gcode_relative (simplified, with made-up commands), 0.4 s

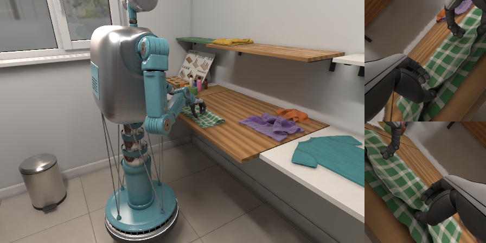R 389 -71 805, 23 7 -97, 94 26 24, 30, tips 15 25 124, 21 69 125, 4 69 126. L 380 102 806, 23 -6 -97, -94 25 -24, 30, tips 15 -25 125, 21 -69 126, 4 -69 126. Base. Camera -309 -1121 1328, 44 80 -41, 87 -49 -2

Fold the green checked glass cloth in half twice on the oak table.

T1 G91 G1 X-3.3 Y-1.6 Z-0.9 A0.0 B0.0 C0.0 S18.0
T1 M100 (thumb) -0.1 6.4 0.0
T1 M100 (index) 0.0 -5.9 0.0
T1 M100 (middle) 0.0 -8.4 0.0
T2 G91 G1 X-3.3 Y1.2 Z-0.9 A0.0 B0.0 C0.0 S14.9
T2 M100 (thumb) 0.3 -7.9 -0.3
T2 M100 (index) 0.0 8.7 0.1
T2 M100 (middle) 0.0 8.2 0.0
